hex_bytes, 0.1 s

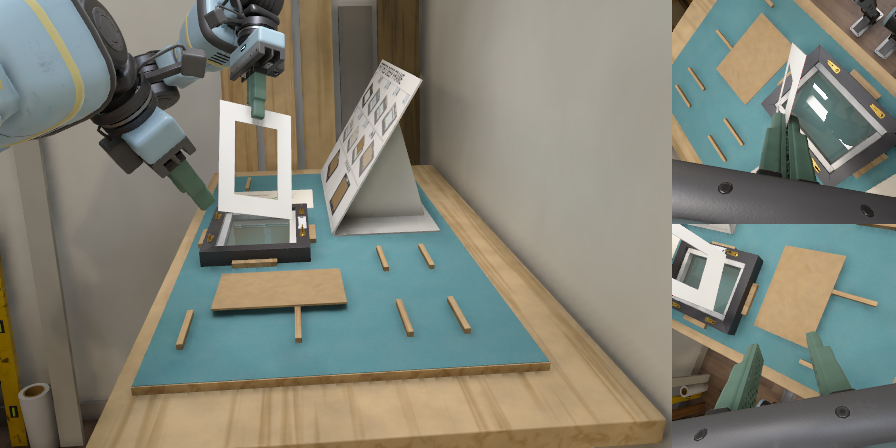R -173 195 663, 33 82 47, 62 19 -76, 42. L -132 152 949, 1 85 -53, -58 44 69, 0. Base. Camera 384, -1 34 94, 100 2 0

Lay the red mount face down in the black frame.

8008008008008008009E17E18208207DC81F97FFFF800800800
